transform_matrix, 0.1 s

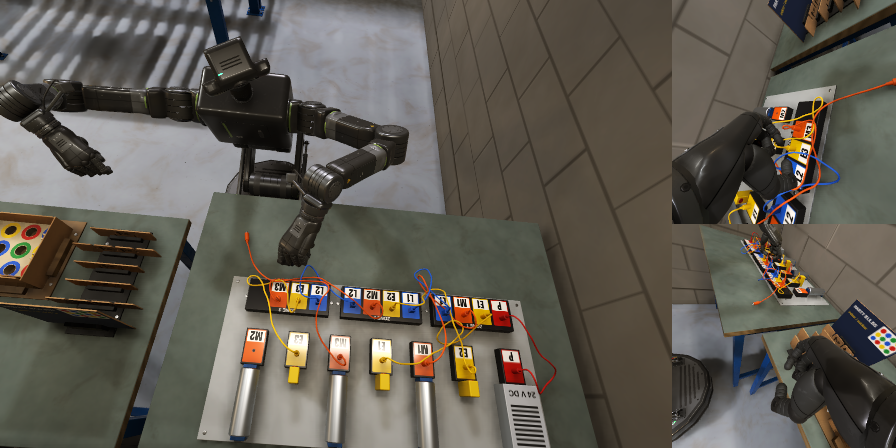R 420 -319 985, -19 18 -97, 70 71 0, 12, tips 17 28 106, 17 66 108, 6 43 74, -10 40 66, -21 39 59. L 629 242 962, 20 19 -96, -75 66 -3, 12, tips 18 -28 106, 18 -66 108, 6 -43 74, -10 -40 66, -22 -39 60. Base. Camera 942 297 1742, -48 4 -88, -7 99 8
right matrix: -0.685 0.705 -0.186 0.420 0.681 0.710 0.183 -0.319 0.261 -0.001 -0.965 0.985; gripper: 0.012; thumb: 0.017 0.028 0.106; index: 0.017 0.066 0.108; middle: 0.006 0.043 0.074; ring: -0.010 0.040 0.066; little: -0.021 0.039 0.059
left matrix: -0.632 -0.749 0.197 0.629 -0.726 0.662 0.187 0.242 -0.271 -0.025 -0.962 0.962; gripper: 0.012; thumb: 0.018 -0.028 0.106; index: 0.018 -0.066 0.108; middle: 0.006 -0.043 0.074; ring: -0.010 -0.040 0.066; little: -0.022 -0.039 0.060
base: 0.000 0.000 0.000

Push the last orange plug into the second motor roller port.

right matrix: -0.685 0.705 -0.186 0.420 0.681 0.710 0.182 -0.319 0.261 -0.002 -0.965 0.985; thumb: 0.017 0.027 0.107; index: 0.018 0.067 0.108; little: -0.022 0.039 0.059
left matrix: -0.737 -0.666 0.117 0.613 -0.661 0.746 0.078 0.211 -0.139 -0.020 -0.990 0.957; thumb: 0.017 -0.028 0.106; index: 0.017 -0.066 0.108; little: -0.021 -0.039 0.059
